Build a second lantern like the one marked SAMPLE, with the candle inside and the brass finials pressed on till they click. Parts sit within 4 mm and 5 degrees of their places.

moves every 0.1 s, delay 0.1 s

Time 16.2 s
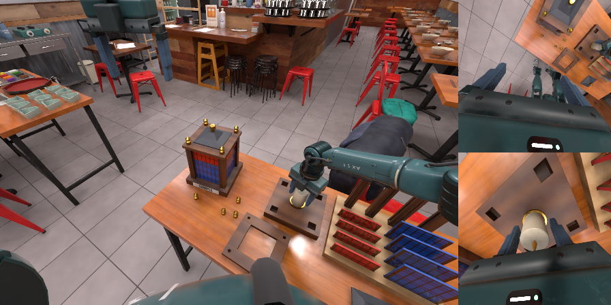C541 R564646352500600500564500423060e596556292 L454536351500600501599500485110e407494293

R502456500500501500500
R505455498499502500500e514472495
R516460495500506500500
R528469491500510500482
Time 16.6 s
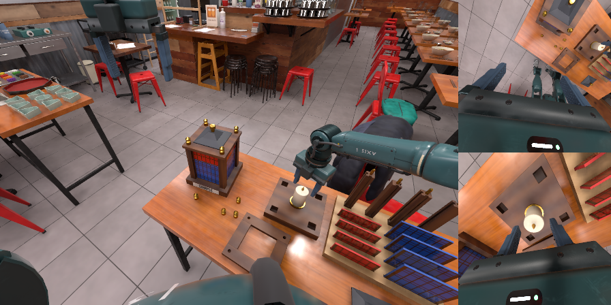C541 R566627352500600500562500421060e603545289 L454536351500600501599500484110e407494294

R538474488499514500500
R543474487499517500500
R545475487500517500500
R545475487500517500500
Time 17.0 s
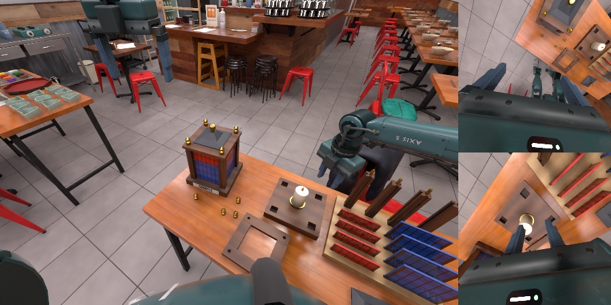C541 R583615347500600500543500410042e615539280 L454536351500600501599500484110e407495294

R546475486499517500500
R546476486500517500500
R546480487500518500500
R546485487500518500500
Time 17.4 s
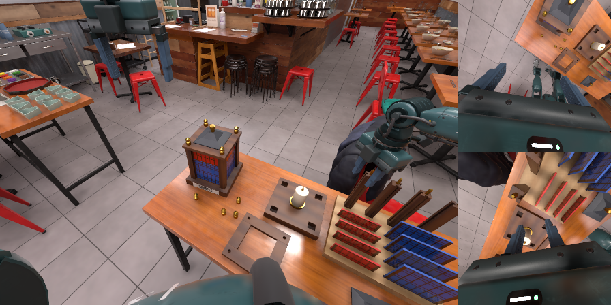C541 R603605341500600501518500402042e624536269 L454536351500600501599500484110e407495294

R547491486500518500500e512496480
R548495486499518500500e509496483
R548497486499518500500
R548496486500518500500
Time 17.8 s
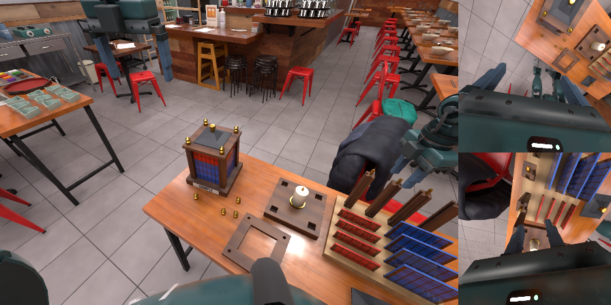C541 R624600336500600500490500400042e629534261 L454536351500600501599500485110e407494294

R548496486500518500500
R547498486500518500500
R545500487500517500500
R541503488500516500500
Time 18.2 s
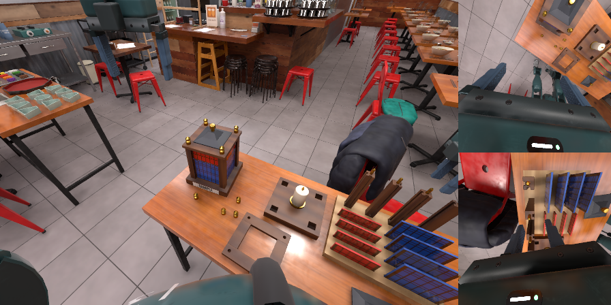C541 R645599330499600500464500407042e631535257 L454535351500600501599500484110e407494294

R531508491500512499500
R521512494500508499500
R511509497
R503503499500501500500
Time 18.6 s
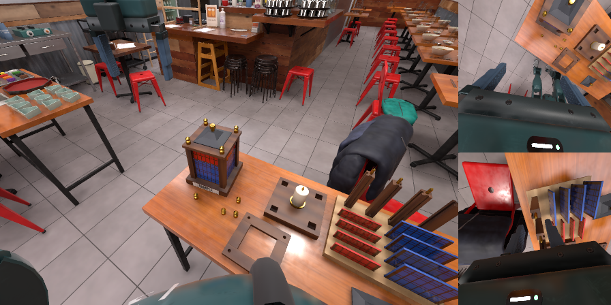C541 R657603326500600500449500414042e631537257 L454535351500600501599500484110e407494294

hold
hold
R500504497500500499500
R499511494
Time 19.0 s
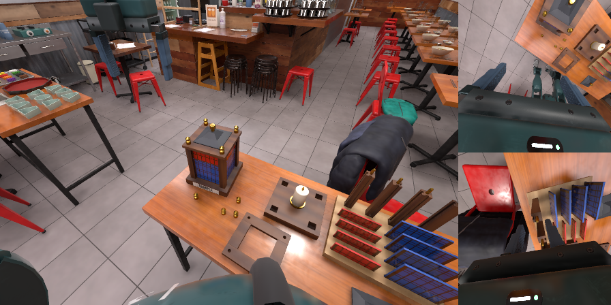C541 R657603326500600500449500414042e631537256 L454535351500600501599500485110e407494293

R499523495500501499500
R500533498
R500536501
R500532501e496509509
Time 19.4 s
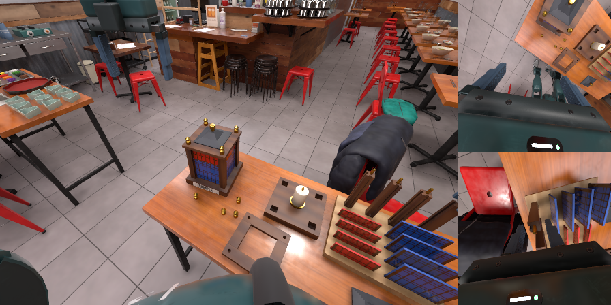C541 R657616325501600500448500414042e631542257 L454535351500600501599500484110e407494293

R500524500
R500516500
R500508500
R500502500
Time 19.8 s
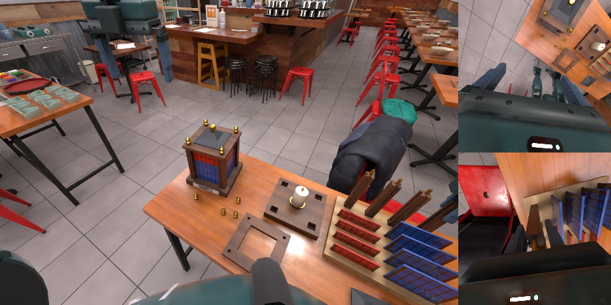C541 R657624325501600500448500414042e629545259 L454536351500600501599500484110e407495294

hold
R500500500500500500460
R500500500500500500460
R500500500500500500460
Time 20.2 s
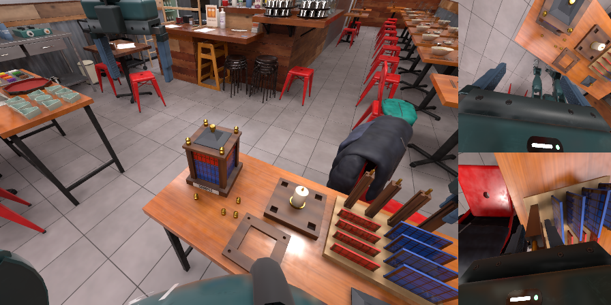C541 R657625325501600500448500414031e629545259 L454536351500600501599500484110e407495294

hold
hold
hold
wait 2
R500483500
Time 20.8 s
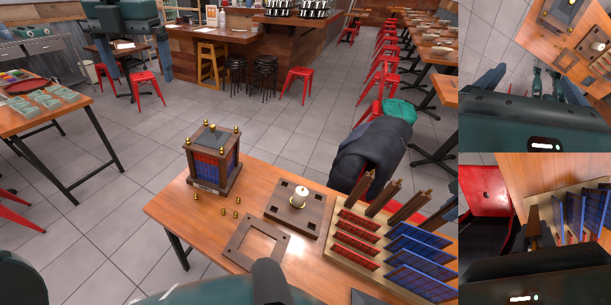C541 R657625324501600500448500414024e630545259 L454536351500600501599500484110e407495294

R499465500
R493454497
R486451493499499500500
R482451492
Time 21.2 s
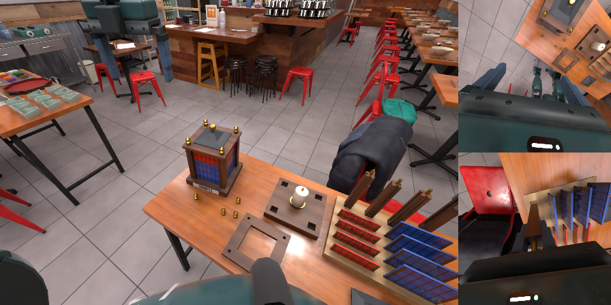C541 R654607323501600500449501414024e633538253 L454536351500600501599500484110e407495294

R480455492
R474468492
R466481491500499501500
R457493494
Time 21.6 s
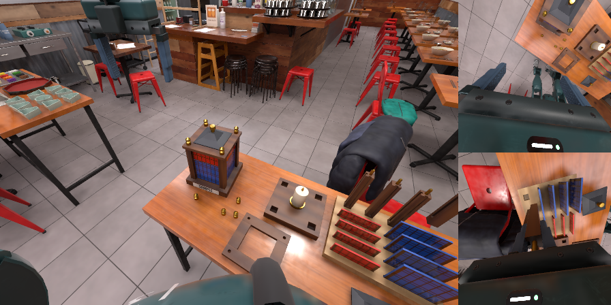C541 R643592320501600500449501414024e635534245 L454536351500600501599500484110e407495294

R449500497
R446504501499499501500e498496506
R446507505
R448511510500499500500
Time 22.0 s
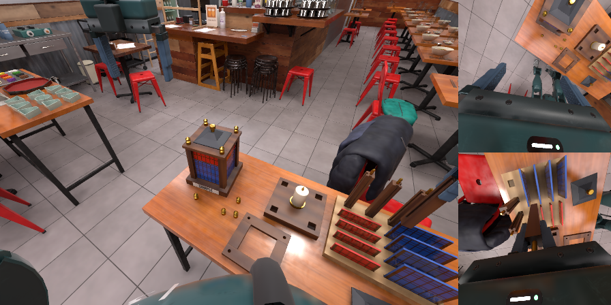C541 R620592319501600500450500413024e634532246 L454535351500600501599500485110e407494294

R449516512500499500500
R450519513500499501500
R450519514500499501500
R451519514
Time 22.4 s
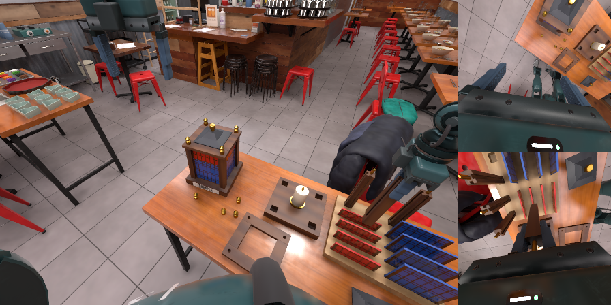C541 R598600324500600499452499412024e630533258 L454535351500600501599500485110e407494294

R452519513500499501500
R454522510e483503530
R458523508501499500500
R467519506501499500500
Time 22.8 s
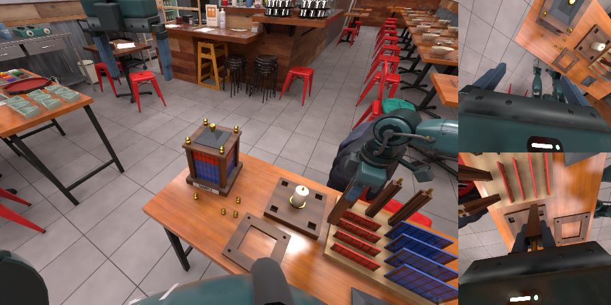C541 R578610329500600499453499412024e622535271 L454536351500600501599500484110e407494293

R477514503
R489507502
hold
hold
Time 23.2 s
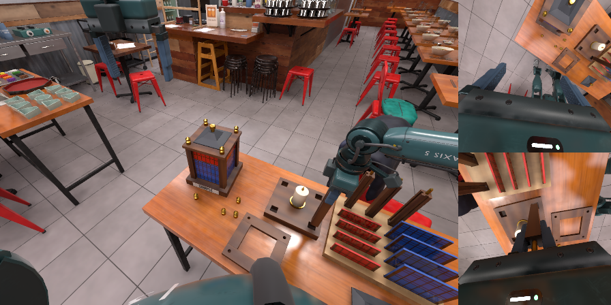C541 R572614330499600500453499412024e619537275 L454536351500600501599500484110e407494294

R500499500
R499501500
R498507500
R498513499500499500500
R498514499
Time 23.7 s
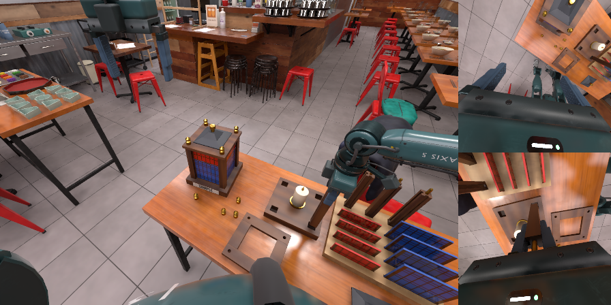C541 R571617329499600500454499411024e619538276 L454536351500600501599500484110e407494294

R499512500
R500506500
R500502500
hold
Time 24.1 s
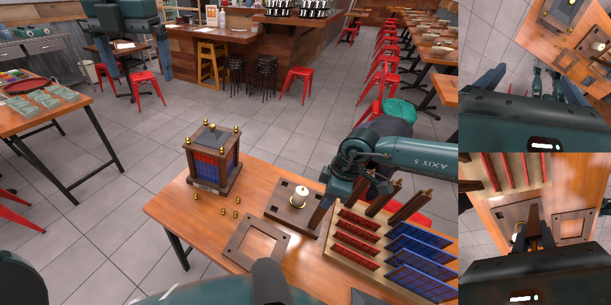C541 R571620329499600500454499411024e618540276 L454536351500600501599500484110e407494294

hold
R500505500
R500510500
R500510500
R500507501500500500514
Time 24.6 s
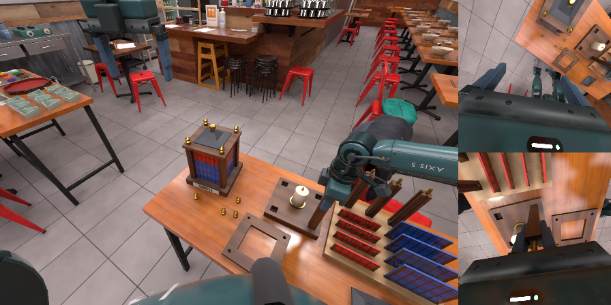C541 R571623329499600500454499411024e618541277 L454536351500600501599500484110e407494293

R500504500
hold
hold
R500500500
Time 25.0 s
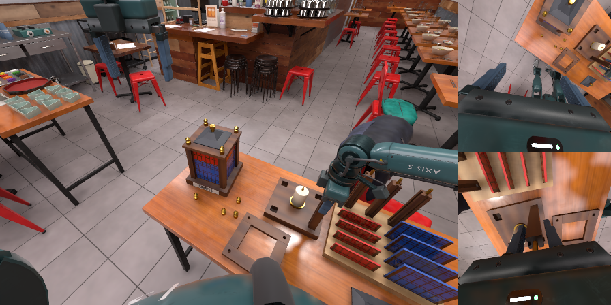C541 R571624329499600500454499411038e618542277 L454536351500600501599500484110e407494294

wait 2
R500485500
R500469500
R500458500
R500454499
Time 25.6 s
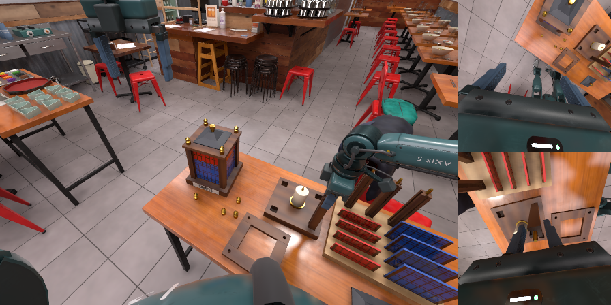C541 R571613329499600500454499411038e619537275 L454536351500600501599500484110e407494294

R503454501e503477494
R506460503
R515470508500501500500
R525480513500501500504
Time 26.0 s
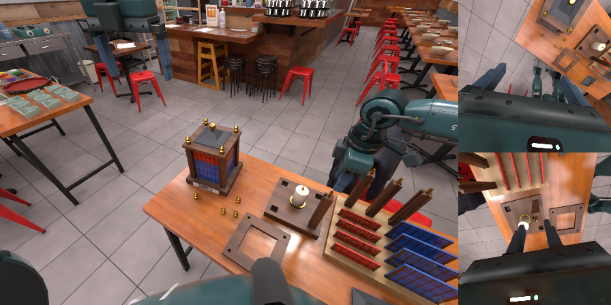C541 R574595331499600500453500411038e621529273 L454535351500600501599500485110e407494294

R535491517499501500500
R541498520499502500500
R543501522500502500500
R544501522
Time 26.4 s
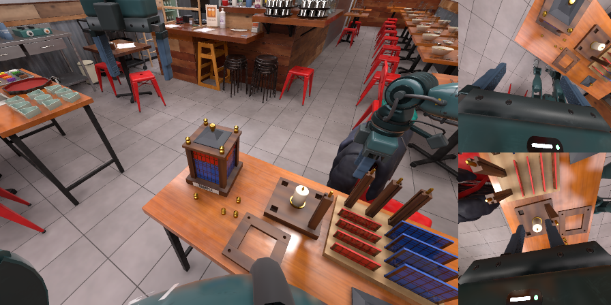C541 R591593340499600499451499413042e621530272 L454535351500600501599500484110e407494293

R543501522501502499500
R541503521
R533511518500501499500
R525519513500501499500
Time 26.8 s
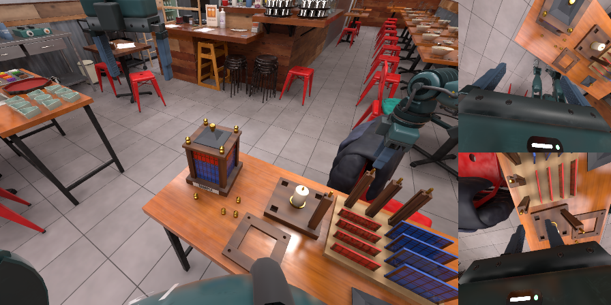C541 R608595349500600499450499414042e619532275 L454535351500600501599500484110e407494294

R515522508
R507520504
R501512502
R500504500
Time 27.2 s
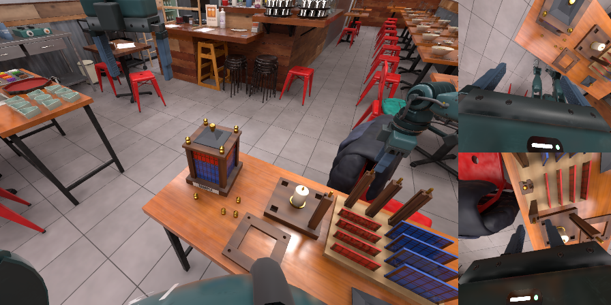C541 R612603351500600499449500414042e617536277 L454535351500600501599500484110e407494293

hold
hold
R500512501
R500525501501501500500
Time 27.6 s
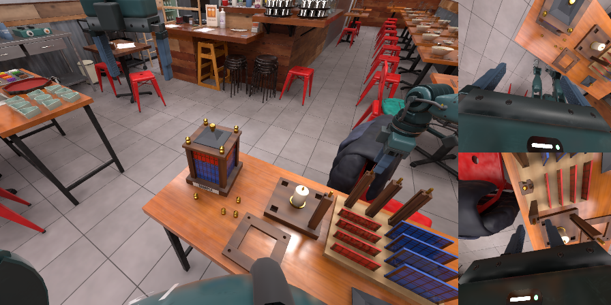C541 R612605351501600500449500414042e617537278 L454535351500600501599500485110e407494294

R500532501e497510504
R500532501
R499529501
R499524500
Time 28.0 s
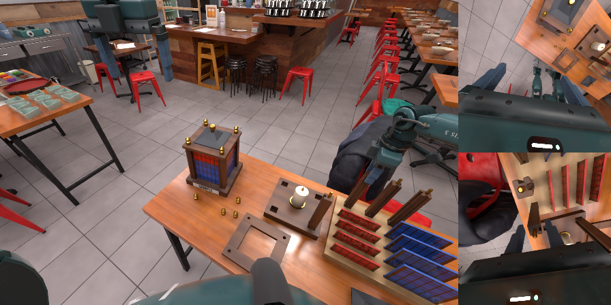C541 R612619352500600500449500414042e616543279 L454536351500600501599500484110e407495294

R500516500
R500511500
R500505501
hold
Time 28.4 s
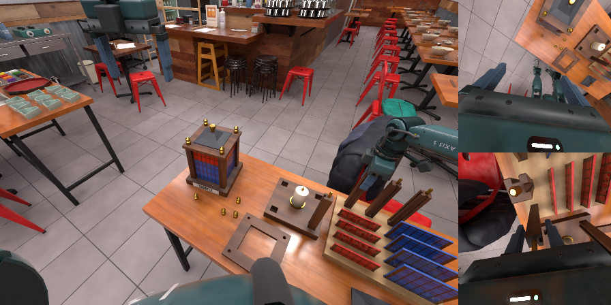C541 R612624352501600500449501414042e615546280 L454536351500600501599500484110e407495294

R500500500
R500500500500500500460
R500500500500500500460
R500500500500500500461
hold
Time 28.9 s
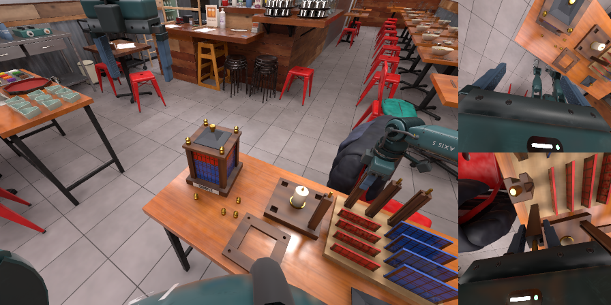C541 R612624352500600500449501414026e615546280 L454536351500600501599500485110e407495294

hold
hold
hold
hold
R500484500
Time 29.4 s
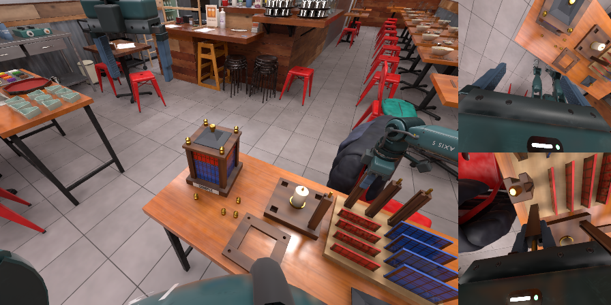C541 R612624352500600500449500414024e615546280 L454536351500600501599500484110e407495294

R499469500
R493463502
R486468504500499500500
R475479508499498501500
